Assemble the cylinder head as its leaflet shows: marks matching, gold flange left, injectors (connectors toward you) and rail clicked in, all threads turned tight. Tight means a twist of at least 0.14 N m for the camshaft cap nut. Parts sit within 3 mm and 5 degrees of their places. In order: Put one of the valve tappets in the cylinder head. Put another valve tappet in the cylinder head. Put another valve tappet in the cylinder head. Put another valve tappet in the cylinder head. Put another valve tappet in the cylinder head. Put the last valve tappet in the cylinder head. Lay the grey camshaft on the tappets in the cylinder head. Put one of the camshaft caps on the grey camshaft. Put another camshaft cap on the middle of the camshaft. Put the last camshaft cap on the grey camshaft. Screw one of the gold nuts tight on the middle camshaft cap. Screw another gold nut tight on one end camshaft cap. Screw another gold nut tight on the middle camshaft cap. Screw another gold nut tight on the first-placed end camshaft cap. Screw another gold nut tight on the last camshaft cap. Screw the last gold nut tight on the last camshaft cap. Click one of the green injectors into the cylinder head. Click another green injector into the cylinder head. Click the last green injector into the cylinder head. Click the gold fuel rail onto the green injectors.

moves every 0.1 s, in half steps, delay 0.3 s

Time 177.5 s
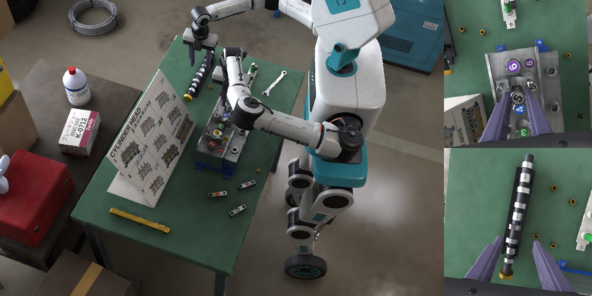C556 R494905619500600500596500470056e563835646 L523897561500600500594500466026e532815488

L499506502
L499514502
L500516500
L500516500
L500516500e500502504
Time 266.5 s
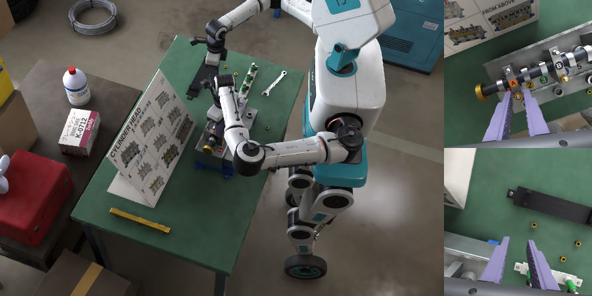C556 R508905601501600500522500598032e566835649 L515890523500600499525501597021e532819451

L500502500500384500500
L500500500500384500500e502486501
L500500500500384500500
L500498500500394500479
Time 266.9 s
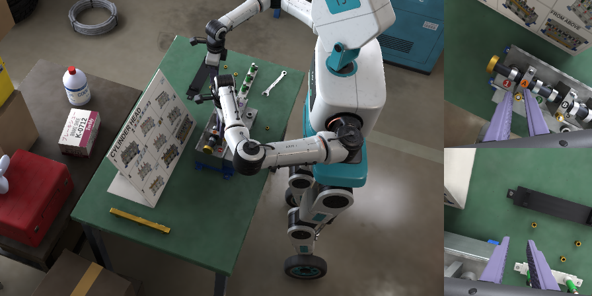C556 R508905601501600500522500598032e566835649 L515890523501600499451501587021e532817451

L500498500502434501500
L500500500502476501500
hold
hold
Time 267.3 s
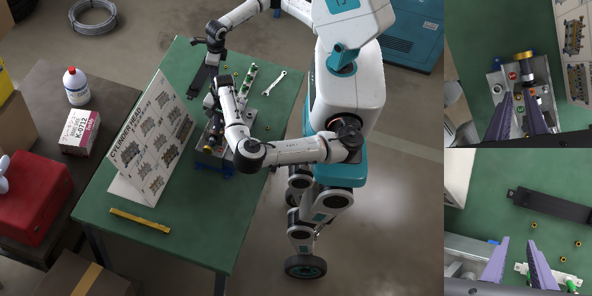C556 R508905601501600500522500598032e566835649 L515890523501600500406501533021e533816451

hold
L500500500500508500500
L500500500500548500500
L500500500500592500500
L500500500500612500500e499502502
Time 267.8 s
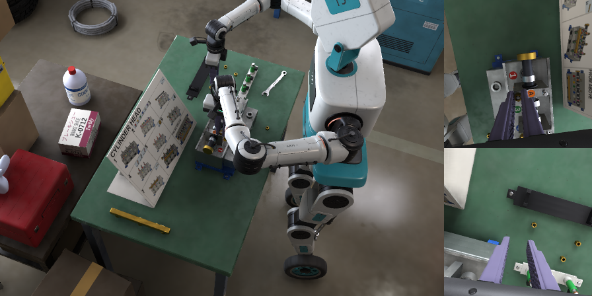C556 R508905601501600500522500598032e566835649 L515890523500600501405500532012e533816450

L502500501500616500500
L502500501500616500500
L502500501500616500500
L501500498500616500500e499502502
